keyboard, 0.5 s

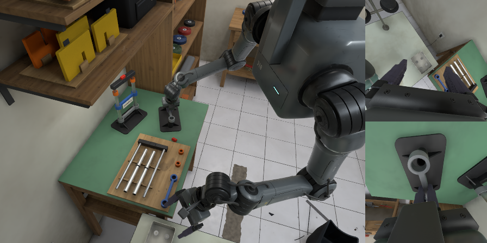R -29 991 1035, -7 94 33, -98 0 -22, 11. L 17 775 300, -53 84 -9, -45 -19 87, 94. Base. Camera 1088, 4 73 69, 100 -5 0

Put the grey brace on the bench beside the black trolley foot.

R> d1 f9 w11 e5 x10
